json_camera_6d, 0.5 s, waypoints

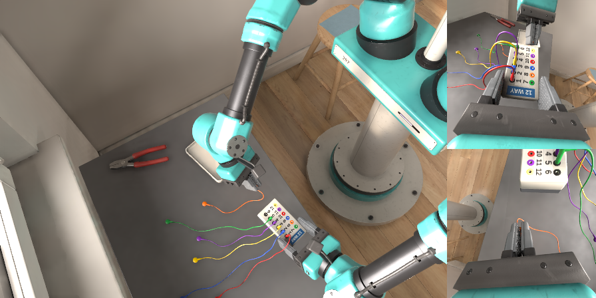R 74 89 1005, 51 67 53, -57 73 -38, 4. L 167 203 932, -63 -47 62, 72 -64 26, 60. Camera 1016, -9 -46 -88
{"right": {"position": [0.074, 0.089, 1.005], "rotation": [0.642, 0.111, -0.759, -0.570, 0.730, -0.376], "gripper": 0.004}, "left": {"position": [0.167, 0.203, 0.932], "rotation": [-0.272, -0.609, -0.745, 0.724, -0.640, 0.259], "gripper": 0.060}}

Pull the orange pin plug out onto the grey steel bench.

{"right": {"position": [0.078, 0.090, 1.063], "rotation": [0.820, 0.261, -0.509, -0.488, 0.783, -0.386], "gripper": 0.000}, "left": {"position": [0.167, 0.203, 0.931], "rotation": [-0.271, -0.609, -0.746, 0.724, -0.640, 0.259], "gripper": 0.050}}
